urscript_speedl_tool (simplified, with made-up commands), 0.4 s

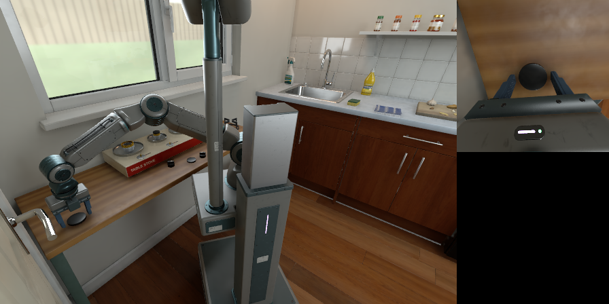R -543 586 578, -13 99 10, 64 1 77, 74. Base. Camera 605, 0 48 88, 100 0 0

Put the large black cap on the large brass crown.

speedl(in_tool([-0.001, -0.001, 0.000, 0.00, 0.00, 0.00]), a=5)
rq_move(139)
set_base([0.000, 0.000, 0.000])
